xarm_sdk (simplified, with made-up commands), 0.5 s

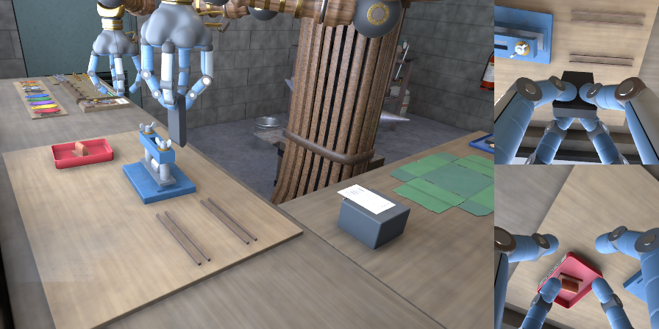R 631 -291 1054, 1 2 -100, 19 98 2, 66, tips 0 -42 179, 43 0 178, 0 43 179, -42 0 179. L 676 222 1157, 1 -2 -100, -75 66 -2, 17, tips 0 18 178, 17 3 177, -4 -18 178, -19 -4 177. Base. Camera 990 857 1362, -56 -70 -44, -80 60 7
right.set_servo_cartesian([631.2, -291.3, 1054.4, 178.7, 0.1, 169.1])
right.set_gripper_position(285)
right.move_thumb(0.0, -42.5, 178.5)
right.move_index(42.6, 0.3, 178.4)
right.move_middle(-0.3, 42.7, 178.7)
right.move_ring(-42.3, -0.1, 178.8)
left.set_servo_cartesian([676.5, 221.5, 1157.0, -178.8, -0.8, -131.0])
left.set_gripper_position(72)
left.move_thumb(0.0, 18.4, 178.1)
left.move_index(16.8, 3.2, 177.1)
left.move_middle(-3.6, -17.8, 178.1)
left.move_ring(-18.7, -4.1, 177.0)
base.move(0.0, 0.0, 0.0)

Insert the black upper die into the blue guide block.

right.set_servo_cartesian([630.3, -299.9, 1052.1, 178.9, 0.3, 169.7])
right.set_gripper_position(284)
right.move_thumb(0.0, -41.8, 178.8)
right.move_middle(-0.3, 42.5, 178.7)
right.move_ring(-42.8, 0.1, 178.7)
left.set_servo_cartesian([659.4, 99.9, 1143.0, -178.1, -1.5, -135.0])
left.set_gripper_position(8)
left.move_thumb(-3.0, 2.4, 169.0)
left.move_index(1.5, -10.6, 167.9)
left.move_middle(11.3, 2.2, 166.0)
left.move_ring(-1.7, 11.0, 166.1)
base.move(0.2, -0.1, 0.0)
